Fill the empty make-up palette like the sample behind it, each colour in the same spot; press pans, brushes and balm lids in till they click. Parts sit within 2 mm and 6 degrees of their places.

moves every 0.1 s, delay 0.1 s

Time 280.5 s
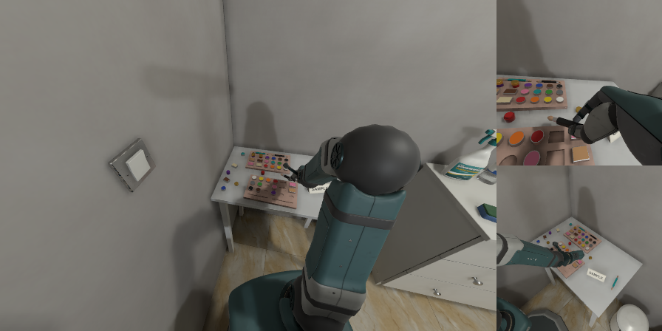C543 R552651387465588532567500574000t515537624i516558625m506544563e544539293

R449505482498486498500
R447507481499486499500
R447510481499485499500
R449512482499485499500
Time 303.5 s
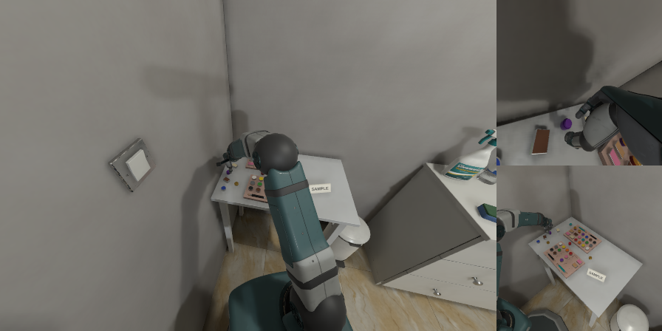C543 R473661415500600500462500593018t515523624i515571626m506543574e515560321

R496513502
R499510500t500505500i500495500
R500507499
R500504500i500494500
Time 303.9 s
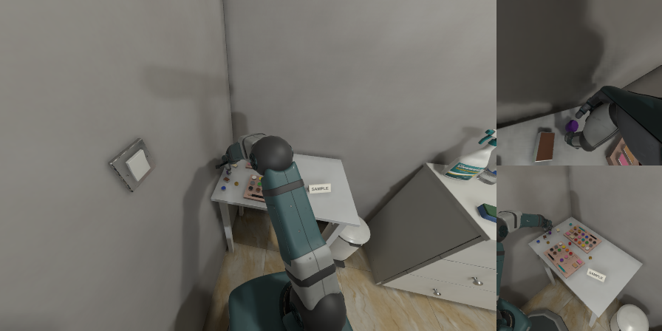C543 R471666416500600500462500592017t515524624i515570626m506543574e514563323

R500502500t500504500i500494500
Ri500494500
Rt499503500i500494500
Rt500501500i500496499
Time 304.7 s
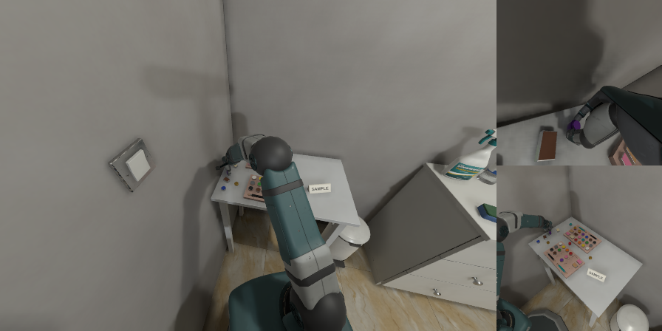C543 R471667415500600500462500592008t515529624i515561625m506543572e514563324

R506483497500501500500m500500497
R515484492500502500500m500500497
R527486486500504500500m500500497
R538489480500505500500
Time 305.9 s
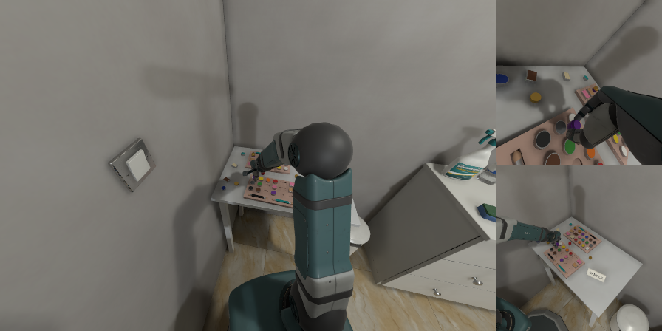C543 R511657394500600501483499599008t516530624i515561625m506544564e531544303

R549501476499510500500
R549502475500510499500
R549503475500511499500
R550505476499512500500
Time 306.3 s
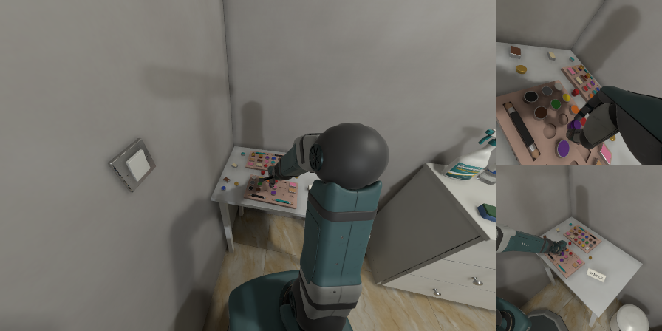C543 R531658383500600501498499600008t516530624i515561625m506545562e537540295

R545506479499511500500
R536506483500509499500
R526505488500506499500
R518505492499504499500
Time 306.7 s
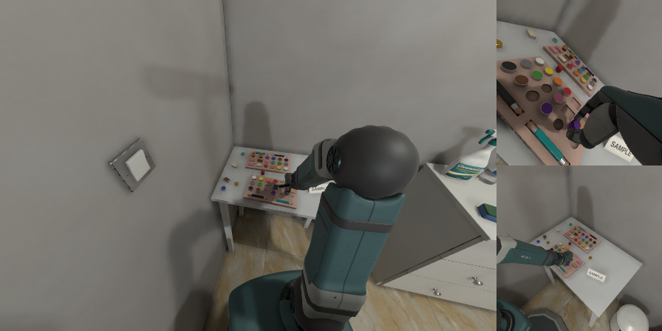C543 R548660374499600500513500599008t516530624i515561625m506545562e542538291

R511504496
R506502498500501500500
hold
hold
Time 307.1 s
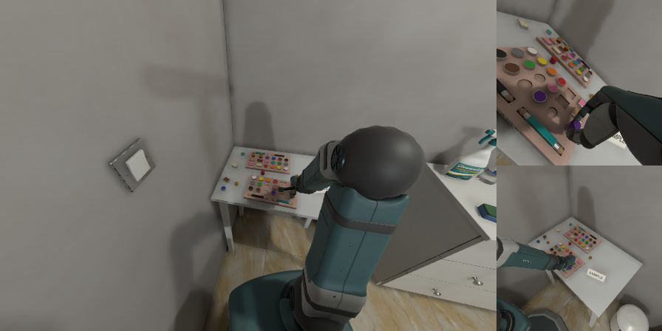C543 R553661372500600500517500599008t516530624i515561625m506545562e543538291

R500500500500500500500
R500502500
R500505501
R500506501
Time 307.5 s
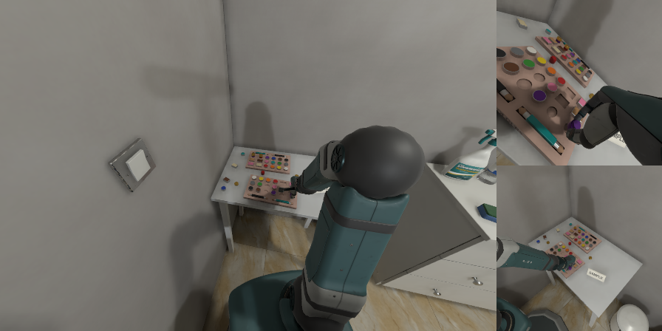C543 R553662372500600500518500598008t516530624i515561625m506545562e543538291

R500506501
R500505500
R500505500
hold
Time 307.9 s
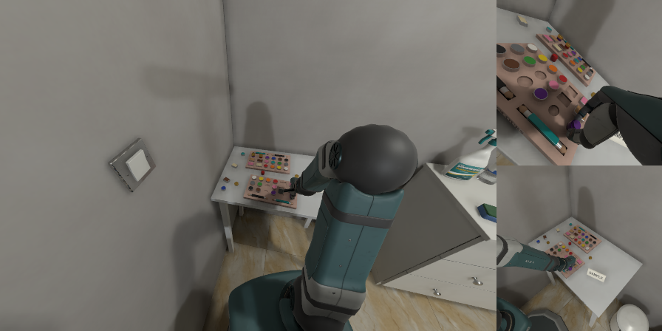C543 R553664372500600500517500598008t516530624i515561625m506545562e544539294

hold
R500500499t500505499i501495499
Rt500501500i500499500
Rt500498500i500502500
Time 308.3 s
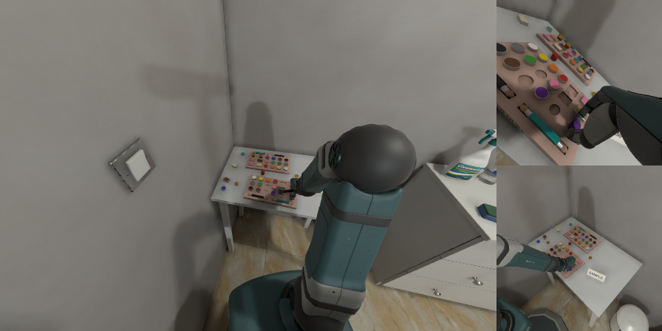C543 R553665372500600500517500598009t515529624i515562625m506545562e544539294

Rt500497500i500503500
hold
hold
Ri500502500m500500502
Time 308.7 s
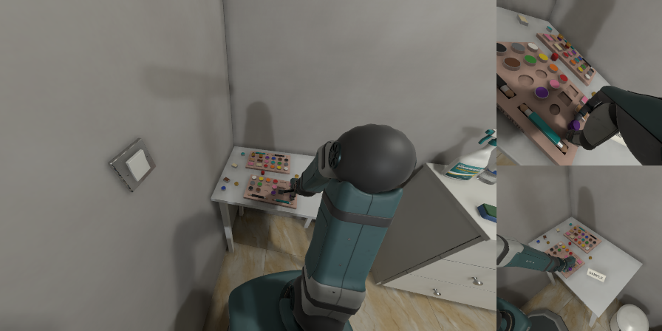C543 R553665372500600500517500598013t515527624i515565625m506545562e544539294

Ri500502500m500499507
R500496500i500502500m500499505
R500490500m500499507
R500489500m500500505
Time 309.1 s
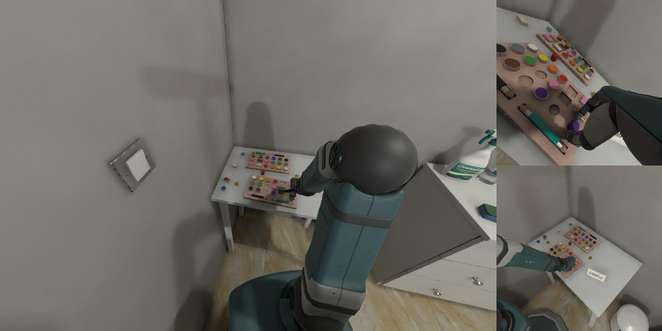C543 R553664372500600500517500598014t515526624i515567625m506544568e544539293

R500494499m500500505
Rm500500502
Rm500500502
hold
R496496504500500501500t500494500i500505500
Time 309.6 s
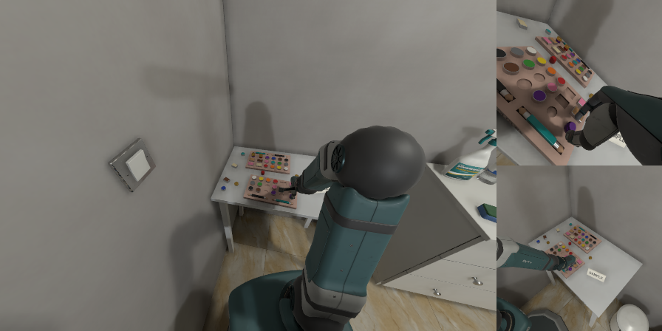C543 R553661372500600500517500598014t515526624i515567626m506543573e543538291

R489488510501501503500
R479485517501501505500
R469487525501501507500
R462491530501501508500
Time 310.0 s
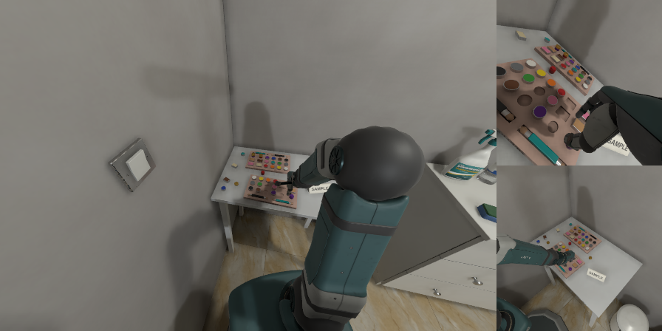C543 R547657377495600501519500598022t515521624i516572626m506543574e542538290

R460494532502501508500
R459496532502502508500
R458498532502502509500
R458499532502502509500
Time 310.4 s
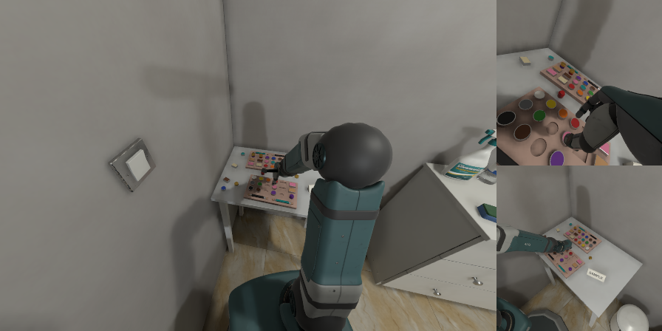C543 R530654391483599503521501598022t515521624i515572626m506543574e538540297

R459500531503503509500
R459501531503503509500
R460503531503503509500
R460505531503504509500
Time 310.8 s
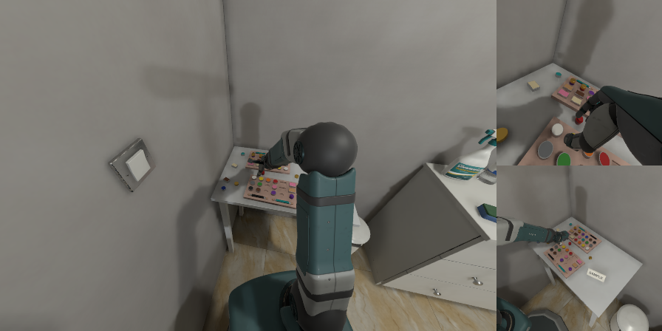C543 R513654404471595507525500597022t515521624i515572626m506543574e533545306

R460506531503504510500
R460508531504504510500
R461511530504504510500
R466513527504504510500
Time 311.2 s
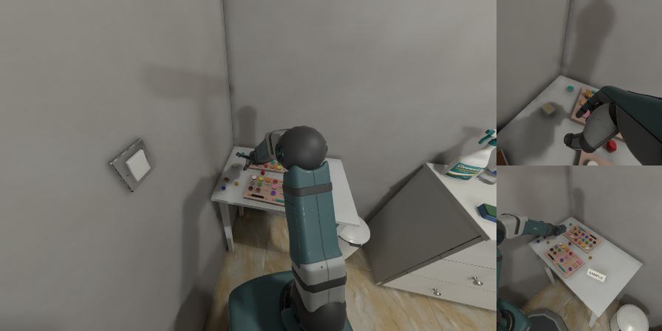C543 R496657418458590513530500595022t515521624i515572626m506543574e527553316

R474513521503504508500
R482511513503503506500
R490509508502502504500
R495506504501501502500
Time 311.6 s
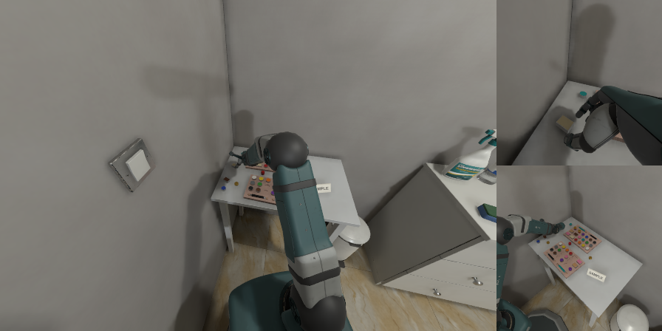C543 R485662426450585518534500594022t515521624i515572626m506543574e522561324

hold
R500501500
hold
hold
hold
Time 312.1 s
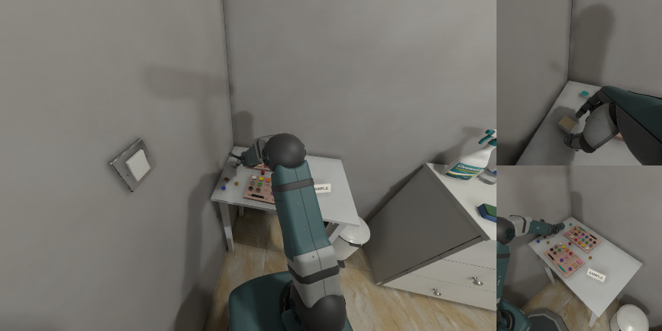C543 R484663427449584519535500594022t515521624i515572626m506543574e521562326

R493502506500499500500
R488504511
R490508509
R496509504t500505501i500495500
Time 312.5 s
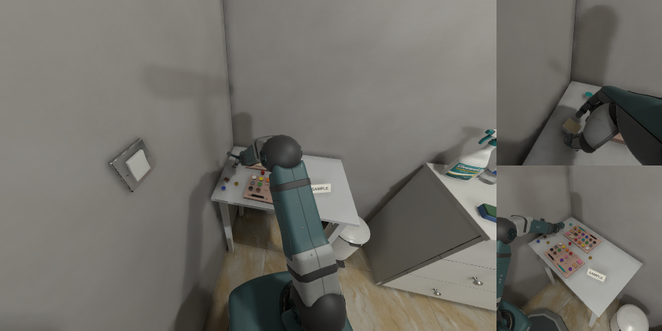C543 R481665430449584518534500594022t515521624i515572626m506543574e520565327

R500508500501500500500
R501506500t500505500i500495500
Rt500506500i500494500
Rt500506500i500495500
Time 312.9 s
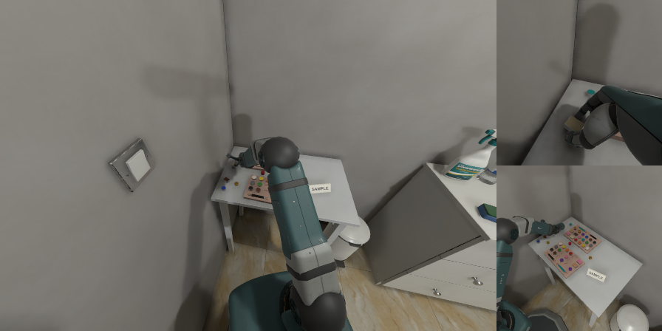C543 R481668430449584518534500594015t515525625i516567626m506543574e519567329

Rt500505500i500494500
Rt500502499i500497499
Rt500505498i500493498m500500499
R499500500499497497500t500509497i501490497m500500497
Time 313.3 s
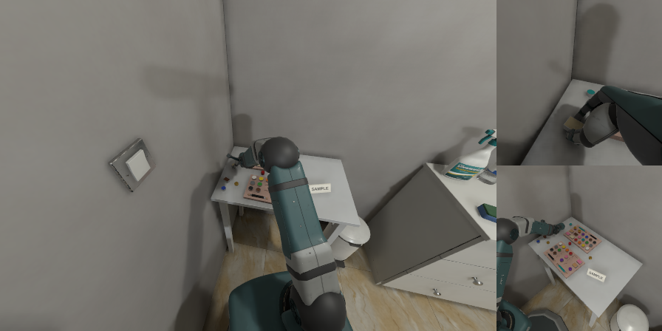C543 R481668430449584519534500594011t515528625i515564626m506543574e519567329

R499500501498494493500t501511497i502490497
R499501501497493492500t501511497i502489497m500500497
R499501501497493492500m500500497
R499500501498493493500m500500497
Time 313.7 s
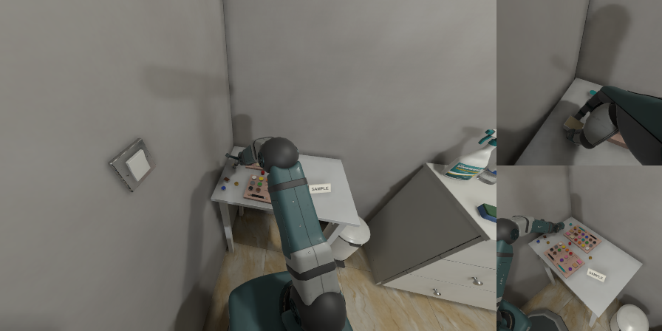C543 R481668430455589512526500597009t515529624i516563625m507543571e519568329

R499500501499493493500m500500497
R499501501499493493500
R498501500498493493500m500500497
R498500500499492493500
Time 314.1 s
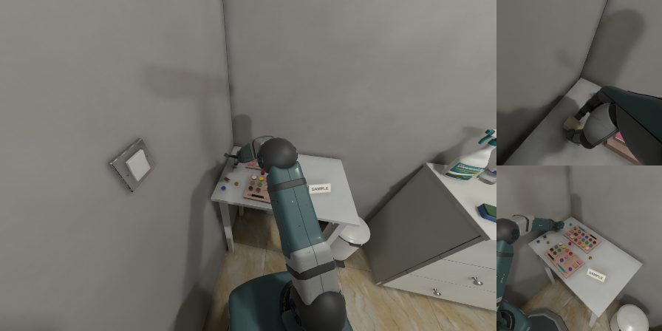C543 R480668430464593506516500599009t515529624i516563625m507544567e519568330

R499501500499492493500
R499501501499492493500m500501497
R499501501499493494500
R499501501500492494500
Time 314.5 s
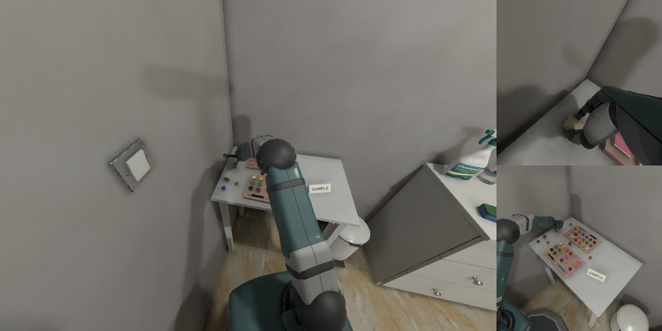C543 R480668430473596501504500600010t515529624i516563625m507544564e518569331

R499501500500492494500
R498501500500492494500
R498501500500491493500
R498501500501489491500
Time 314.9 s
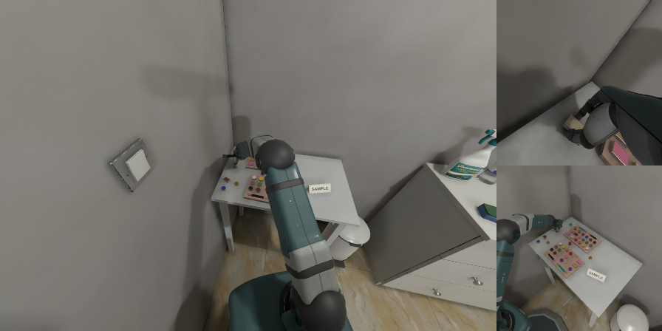C543 R480668431482598499493500600010t515529624i516563625m507545563e518570331

R498501500501486490500
R498501499502484489500
R498502499503484489500
R498502499503487491500
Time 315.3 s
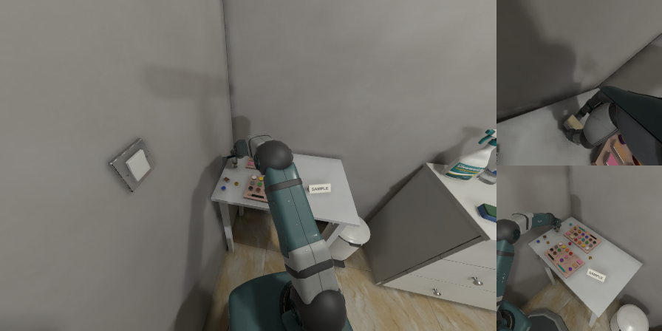C543 R480668430497600500472500596010t516529624i516563625m507545563e517571331

R498502499502490493500
R499502499502491494500
R499502499502492495500t500508499i501492498
R500501499501495497500t500503499i500497499
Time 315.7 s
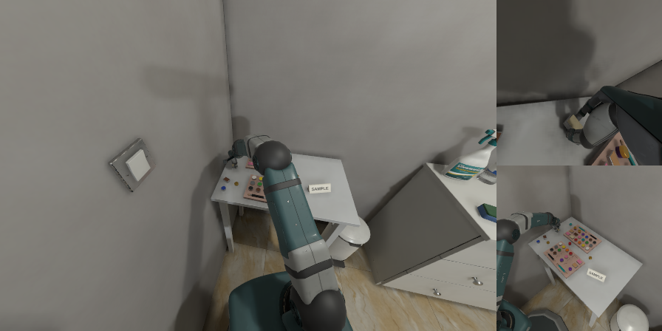C543 R480668431507600504458500591010t516529624i515564625m507545563e516572331

R500500499t500499500i500501500
Rt500497500i500503500
R500499500t499502500i500498500m499499511
Rt500507499i501493498m500499510
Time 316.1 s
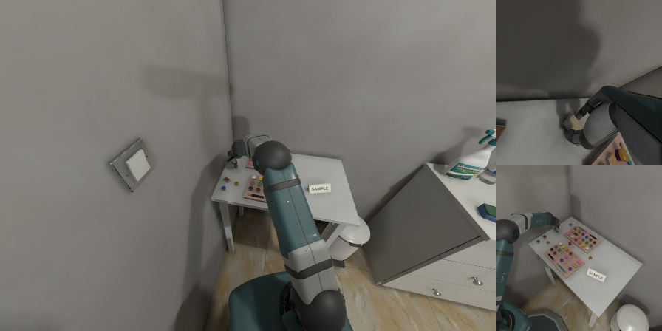C543 R480668430509599504456500590013t516527624i515566626m507544563e516571331

Rt500511498i501489497m500500505
Rt501511498i502488497m500500497
R500498500t501511497m500500497
R500492500i502490497m500500497
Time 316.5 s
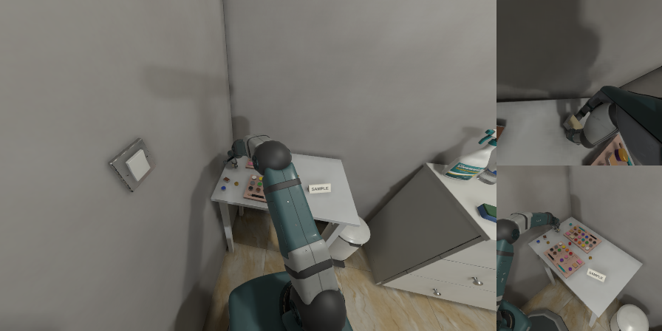C543 R480668430509599504456500590009t515529624i515563625m506543569e516571331

R502485499500500500500i501490497m500500497
R509483495500501500500
R519484490500502500500m500500497
R531487484500504500500
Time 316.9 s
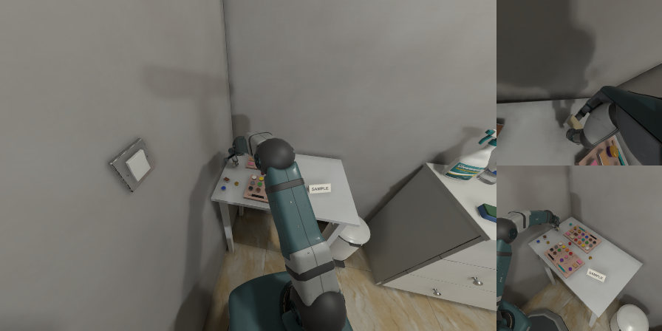C543 R482662429509599505457500590009t515529624i515563625m507543566e517568329

R539490479500505500500
R543493476499506500500m500501498
R544495476499507500500
R545497477500507500500
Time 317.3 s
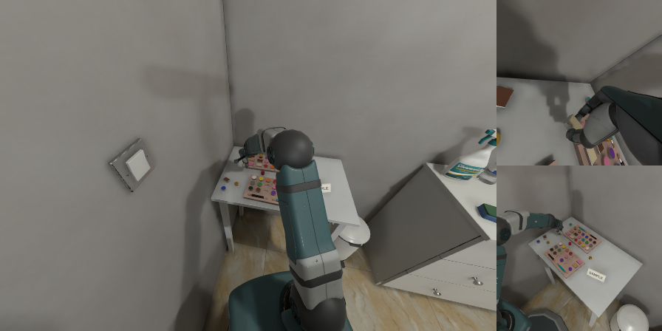C543 R498658420509599504464500593009t515529624i515563625m507544564e524558322

R545499477500507500500
R545500476499507500500
R545500476499507499500
R545501477499508500500
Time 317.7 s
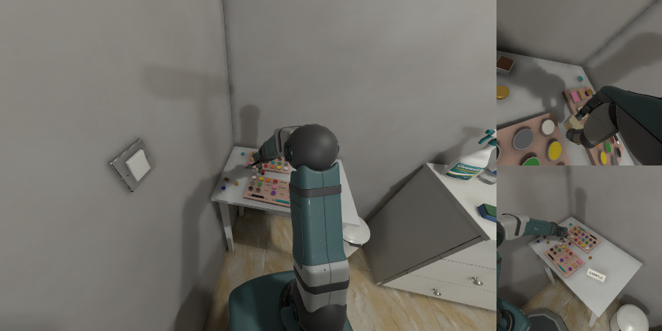C543 R517658409510599503474500597010t515529624i515563625m507545563e531550314

R545502477499509500500
R545504477500509500500
R544505477500508499500
R537506481500507499500
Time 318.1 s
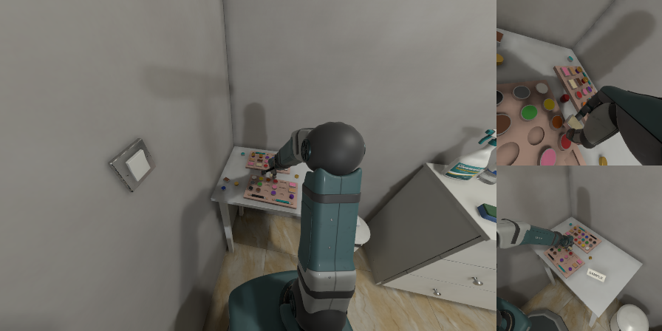C543 R535659399510600502487499599010t515529624i515563625m507545563e537546307

R528506486499506500500
R516504493
hold
hold
